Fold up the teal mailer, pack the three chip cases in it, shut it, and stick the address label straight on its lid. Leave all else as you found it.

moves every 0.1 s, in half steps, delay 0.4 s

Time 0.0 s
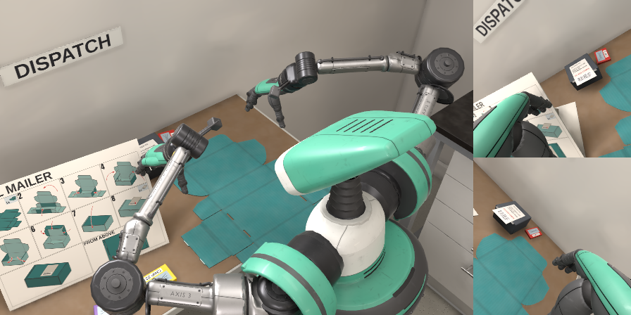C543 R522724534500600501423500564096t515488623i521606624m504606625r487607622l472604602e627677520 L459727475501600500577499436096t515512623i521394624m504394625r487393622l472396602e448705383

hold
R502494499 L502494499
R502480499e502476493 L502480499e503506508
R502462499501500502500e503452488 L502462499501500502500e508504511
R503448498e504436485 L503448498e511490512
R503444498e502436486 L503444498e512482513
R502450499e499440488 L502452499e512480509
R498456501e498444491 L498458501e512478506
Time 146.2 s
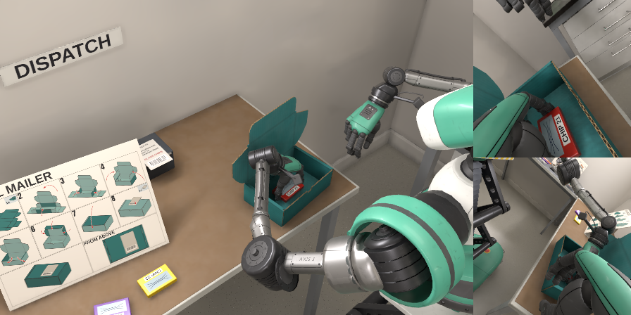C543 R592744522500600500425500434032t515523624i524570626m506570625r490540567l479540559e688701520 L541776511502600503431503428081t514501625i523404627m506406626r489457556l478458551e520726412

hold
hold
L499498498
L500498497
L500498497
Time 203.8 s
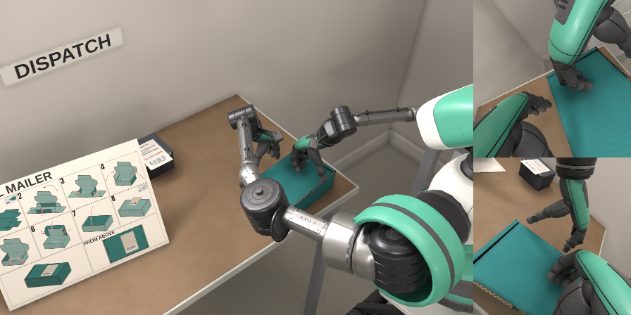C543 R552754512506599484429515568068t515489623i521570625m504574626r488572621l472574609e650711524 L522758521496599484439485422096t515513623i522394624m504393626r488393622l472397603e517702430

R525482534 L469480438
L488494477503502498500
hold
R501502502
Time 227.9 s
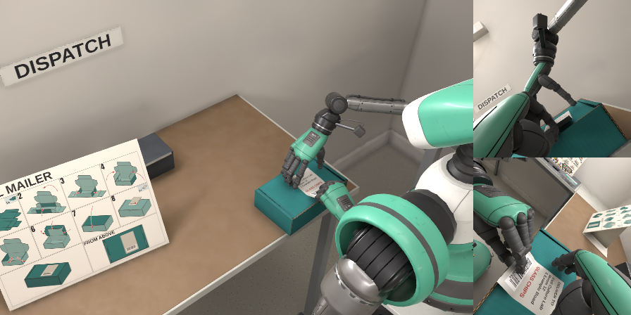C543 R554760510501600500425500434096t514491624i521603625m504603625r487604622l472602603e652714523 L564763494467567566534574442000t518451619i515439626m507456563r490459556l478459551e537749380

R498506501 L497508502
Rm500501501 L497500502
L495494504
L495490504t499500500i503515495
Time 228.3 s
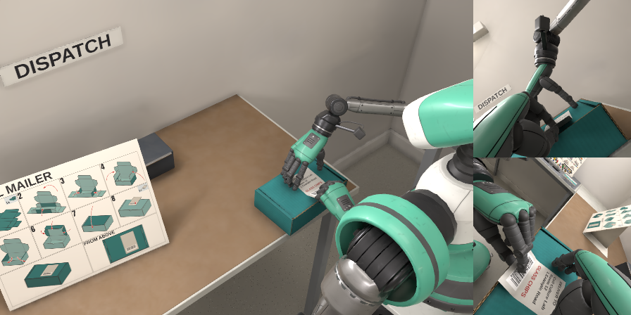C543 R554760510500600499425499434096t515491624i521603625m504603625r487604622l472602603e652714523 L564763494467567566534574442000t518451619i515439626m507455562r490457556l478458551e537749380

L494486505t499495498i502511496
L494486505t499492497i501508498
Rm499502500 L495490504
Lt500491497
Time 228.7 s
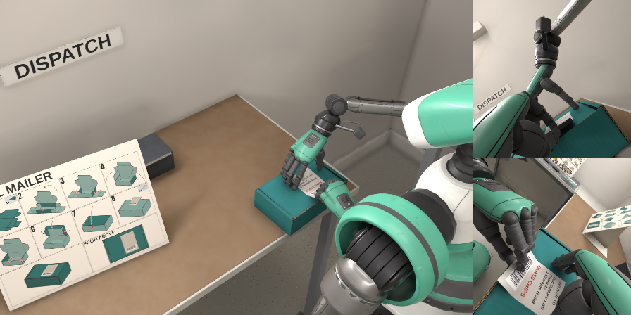C543 R553760510500600499425499434096t514491624i521603625m505602625r487604622l472602603e652715523 L564762494467568565534573441000t518456621i516444625m507455562r490457556l478458551e537749380

Li501509497
Rm498502500 Lt500491497
L497500500t500491496
L497496500503500500500
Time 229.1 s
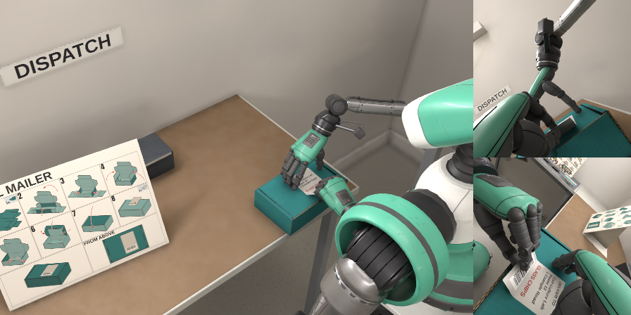C543 R553760510499600499425499434096t515491624i521603625m505602625r487604622l472602603e652715523 L563759495467568565534573441000t517456621i516445625m507455562r490457556l478458551e537749380

Rm499502501 L496492501507500500500i502510497
L495490504509498498500
L495490504509498498500
L497490502510498500500t500490496
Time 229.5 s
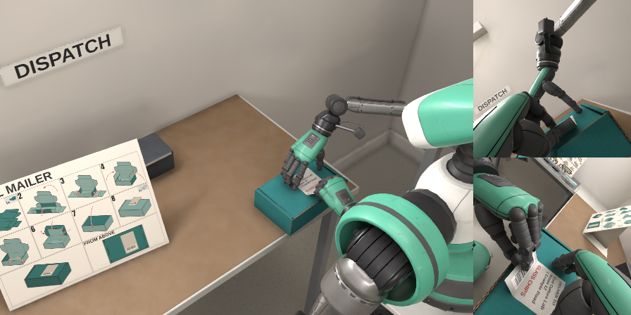C543 R553760510500600499425499434096t515491624i521603625m504603625r487604622l472602603e652715523 L563759495467568565534573441000t517455621i516445625m507455562r490457556l478458551e537749380

L496490501510500500500
L496490501510500500500
L495490504509500498500
hold
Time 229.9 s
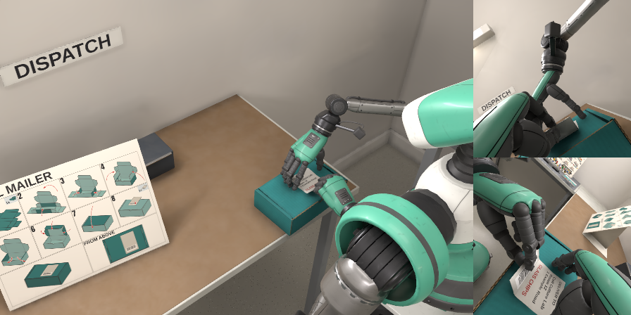C543 R553760510499600499425499434096t514491624i521603625m504604626r487604622l472602603e652715523 L562757496466564569535576446000t517455621i517445626m507455562r490457556l478458551e536749380

Rm499501500
hold
hold
L495494504506498501500
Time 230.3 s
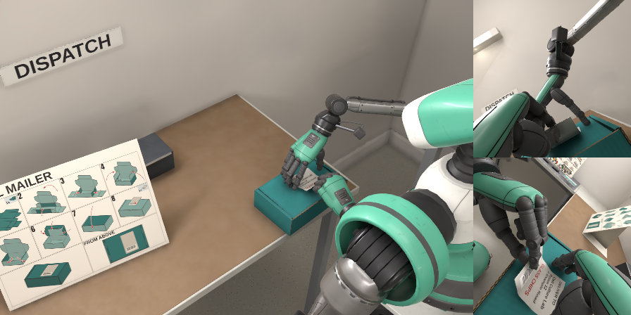C543 R553760510499600499425499434096t514491624i521603625m504604626r487604622l472602603e652715523 L561755496466559573535580451000t517454621i517444626m507455562r490457556l478458551e536749380

L492486506510498500500t501491496i501511496
Rm499500500 L490484507510498500500
L492486506509500498500
Rm500499500 L494486505509500498500
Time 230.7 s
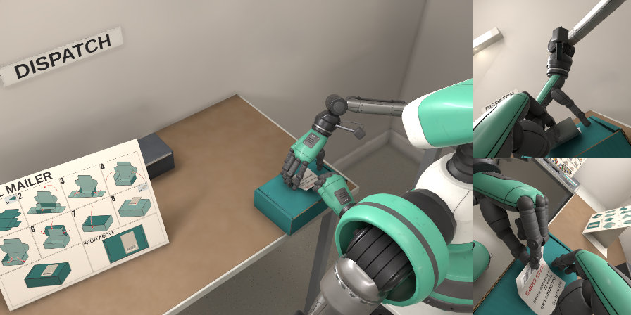C543 R553760510499600499425499434096t514491624i521603625m504604625r487604622l472602603e652715523 L561755496466559573535580452000t517454621i517444626m507455562r490457556l478458551e536749380

L495486504510498500500
L497488502507498500500
Rm499498501 L501490502507500500500
L501490502
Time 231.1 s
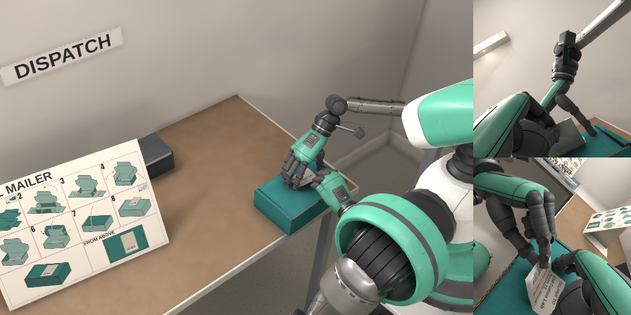C543 R553761510499600499425499434096t514491624i521603625m504605625r487604622l472602603e652715523 L560752498466554577536583457000t517454621i516444626m507455562r490457556l478458551e536749381

L500492500504500499500
Rm498497501
hold
hold
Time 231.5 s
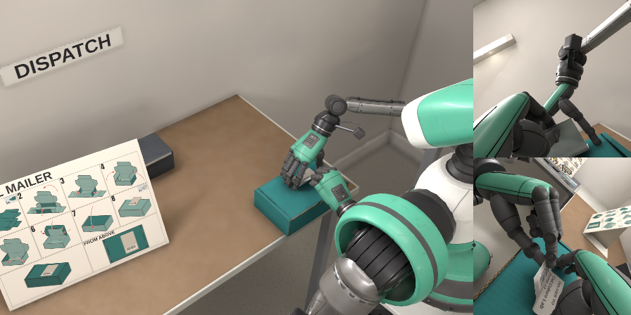C543 R553761510500600499425499434096t515491624i521603625m505605625r487604622l472602603e652715523 L559749499465549580536586463000t517454621i516445626m507455562r490457556l478458551e536749382

Rm498496501
hold
hold
L498502501
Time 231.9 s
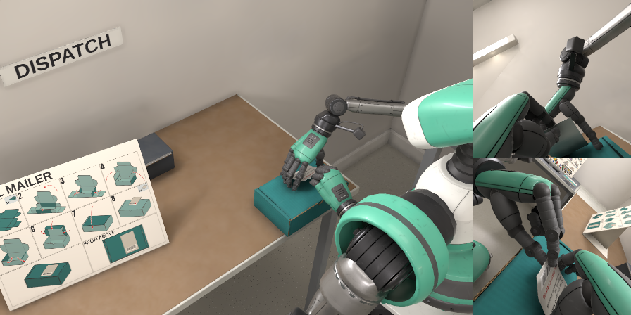C543 R553761510500600499425499434096t515491624i521603625m504605625r487604622l472602603e652715522 L559748499465548581537586465000t517454621i516445626m507455562r490457556l478458551e536749382

Rm499496502
hold
L501500502
Rm498495501
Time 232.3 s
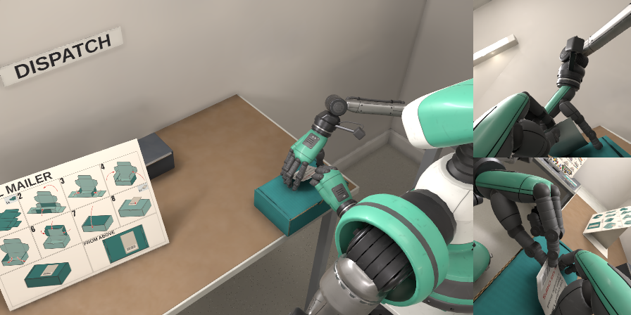C543 R553761510500600499425499434096t515491624i521603625m504604625r487604622l472602603e652715522 L559748499465548580537586464000t517454621i516445626m507455562r490457556l478458551e536749382

L502494499
L504488495
L504486492
L505488494
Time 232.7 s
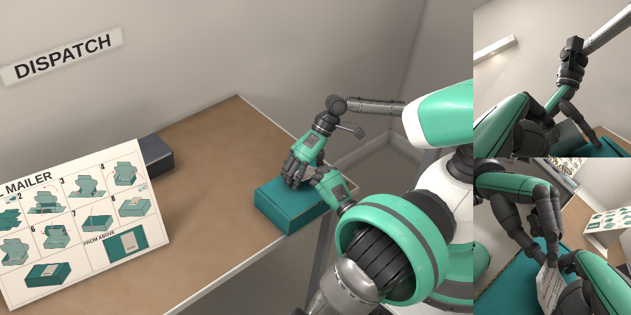C543 R553760510499600499425499434096t515491624i521603625m504604626r487604622l472602603e652715523 L559748499465548580537586464000t517454621i516445626m507455562r490457556l478458551e536749382

Rm499495500 L505486494
L505486494
Le495500504
R502506503 L500498500
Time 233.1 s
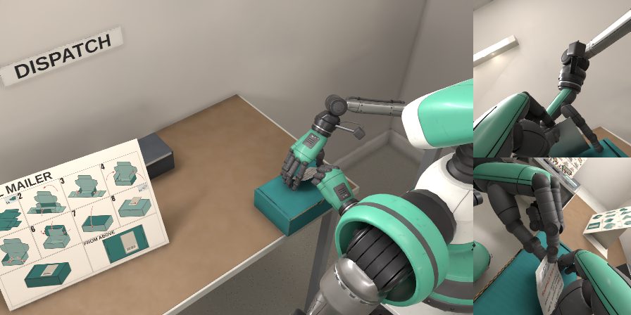C543 R553760510499600499425499434096t515491624i521603625m504604626r487604622l472602603e652715523 L560746498465548580537586464000t517454621i516445626m507455562r490457556l478458551e536749381

hold
Rm499496501
hold
R499506506 L500498503
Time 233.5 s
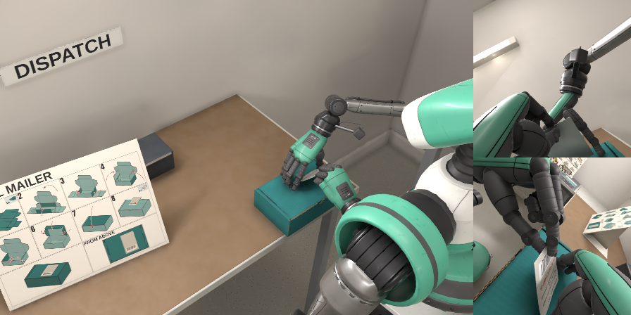C543 R553761510499600499425499434096t515491624i521603625m504603625r487604622l472602603e652715523 L561744496465548580537586464000t517454621i516445626m507455562r490457556l478458551e536749381

R499508508
R495508514 L498496504
R490508517 L495494504
R487508519 L495492504
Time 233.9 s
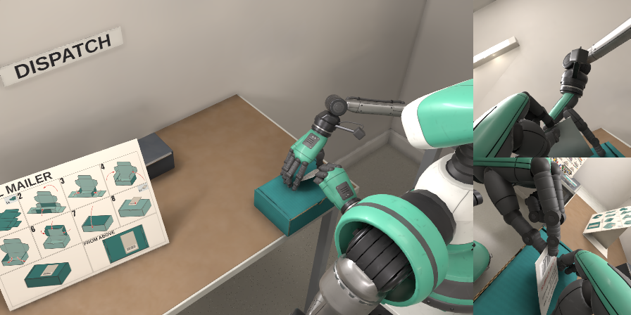C543 R553761510499600499425499434096t515491624i521603625m504603625r487604622l472602603e652715523 L561744497465548580537586464000t517454621i516445626m507455562r490457556l478458551e535749381

R487508519 L496494505
R487508519 L496494505
R488508521m498497502 L496494505
R490508520 L496494505
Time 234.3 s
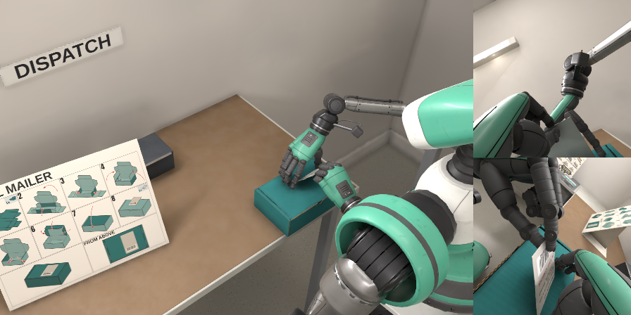C543 R552761511499600499425498434096t515491624i521603625m505603625r487604622l472602603e651715523 L561743497465548580537586464000t517454621i516445626m507455562r490457556l478458551e535749382

R489508518m497497502 L496494505
R490508517
R492510513m497497501
R496510508m497497501
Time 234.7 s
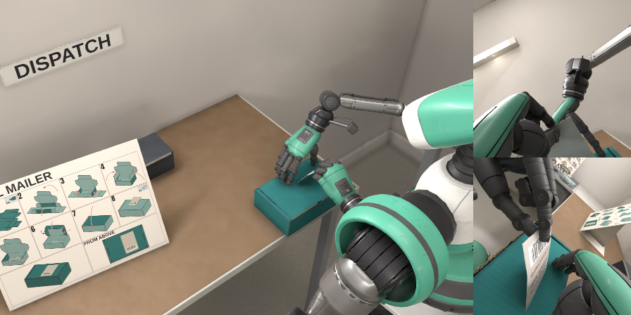C543 R549760514499600498425498433096t515491624i521603625m505603625r487604622l472602603e647715523 L560742498465548580537586464000t517454621i516445626m507455562r490457556l478458551e535749382

hold
hold
hold
R501500504t500509501i500494500m500494500r500495500l500496502
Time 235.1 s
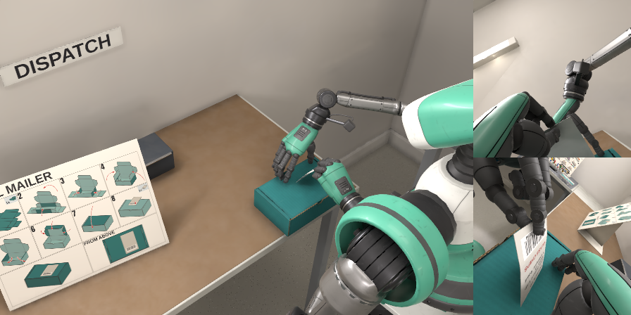C543 R547760517499600498425498433096t515491624i521603625m504603626r487604622l472602603e645715523 L560741498465548580537586464000t517454621i516445626m507455562r490457556l478458551e535749383

R501490504t500514501i500488500m501489500r500489500l501491504
R498476504t500514501i500488500r500488500 L497498502
R498462504t500511500i500489500m501489500r500488500l500493503 L496494505498500501500
R499460506502502499500t500511500i500488500m500488500r500488500l500493502 L492492509500498503500
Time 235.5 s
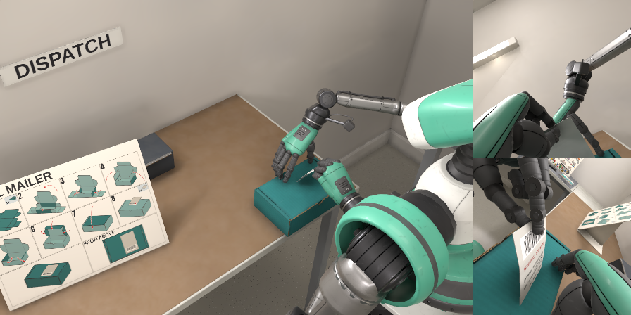C543 R547760517499600498425498434096t515491624i521603625m503603626r487604622l472602603e645715523 L560741498465548580537586464000t517454621i516445626m507455562r490457556l478458551e535749383

R498462511t500513500i500488500m500488500r500488500l500488502 L488492514498498504500
R496466518500504500500t500511500i500489500m500488500r500488500l500485501 L481496519496498505500
R495468524t501502500i500499500m500499500r500494500l500492500 L479498523495498506500
R495474526500504500500t501507499i500496500m500498500r500495500l500494500 L476500525495498506500
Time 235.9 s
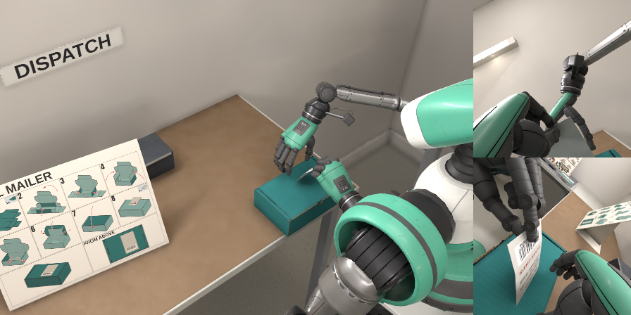C543 R547755518501600499425500434067t515507625i521588625m504590626r488589622l472593608e644713523 L559740499465548580536586464000t517454621i516445626m507455562r490457556l478458551e535749383

R495478524500504500500t500501500i500497500m500496500l500498500 L476500525495498506500
R495484514i500497500m500497500 L485506516
R497492502t500507499i500494499m500495499 L496512505
R498496497t500501500i500499500m500499500 L503514498
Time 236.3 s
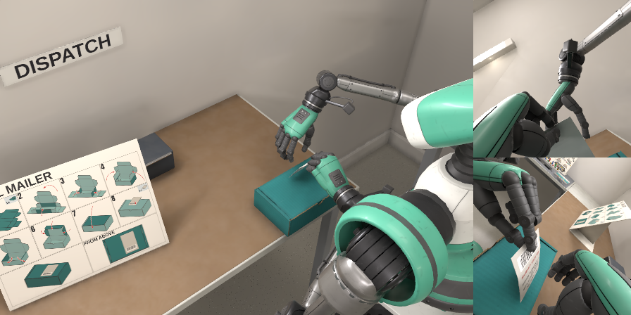C543 R547748522501600500423500436046t515517625i521578626m504579626r488577622l472579609e643710525 L555740503462549578533586462000t517454621i516445626m507455562r490457556l478458551e534748386

R497500492t500499500m500499500e498494501 L507516490
R496506488 L514522482501500502500
R498512484i500501500 L519528476502500503500
R502520479 L520532473504500502500
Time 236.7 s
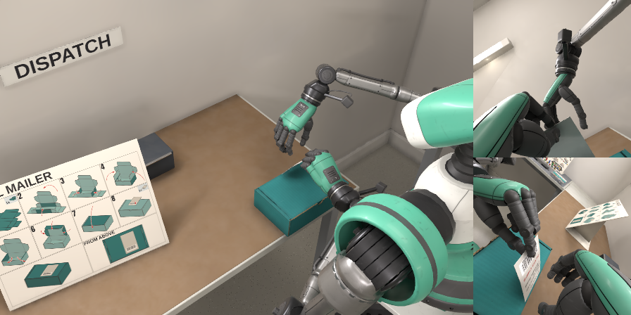C543 R545745525501600499422500437037t515522624i521573625m504575625r488575622l472577609e642709525 L552741506460550577532586461000t517454621i516445626m507455562r490457556l478458551e534748388

R505526476 L518532477504500502500
R507530475 L514534482502500503500e500502493
R505530476 L512532486502500503500
R505530479 L507530490
